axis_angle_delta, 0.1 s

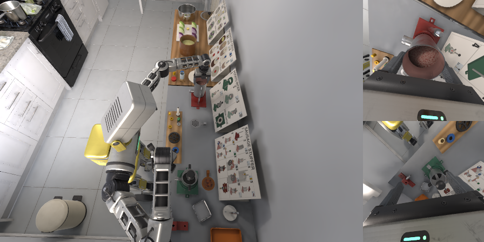R 261 -119 380, 0 0 -100, 50 87 0, 110. L 466 576 211, 0 0 -100, 99 17 0, 91. Base. Camera 311 -289 1161, 2 48 -88, 100 3 3

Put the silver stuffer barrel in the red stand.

right position: -0.1 -0.1 0.0; rotation: 0.82 -0.57 -0.03 0.1
left position: -0.1 -0.1 -0.1; rotation: 0.92 -0.13 -0.37 0.1; gripper: 8.1
base: 0.0 0.0 0.0
